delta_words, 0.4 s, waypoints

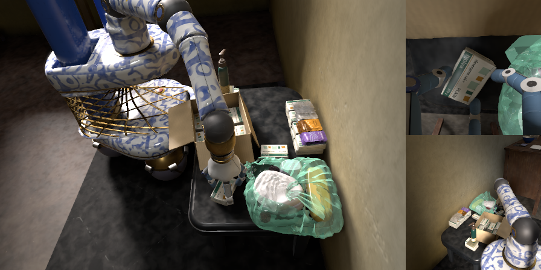R -28 736 496, 1 100 0, 89 -1 -45, 62, tips 0 -43 146, 30 21 146, -30 21 146. Base. Camera 777, -10 71 70, 99 13 0

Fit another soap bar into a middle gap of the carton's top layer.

R left 1 up 94 away 25 tipnear 3 ccw 12 close 15t500515497i495489498m505489498 B500500500
